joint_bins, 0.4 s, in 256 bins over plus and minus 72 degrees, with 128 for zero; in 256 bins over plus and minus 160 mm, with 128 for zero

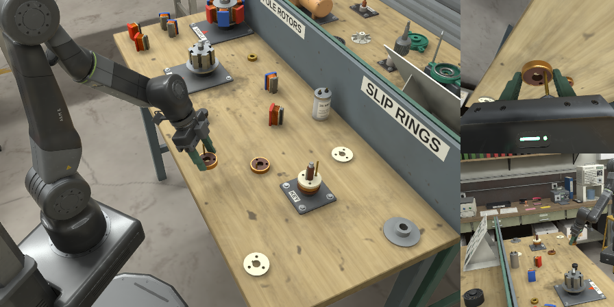R joints 19 18 120 -33 37 88, 352 -238 78, 6 -36 -93, 99 15 0, 56. Torso joints 455. Camera -311 -716 903, 60 37 -71, 48 -88 -4

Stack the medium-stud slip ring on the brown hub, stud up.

144 125 106 146 139 80 115 128
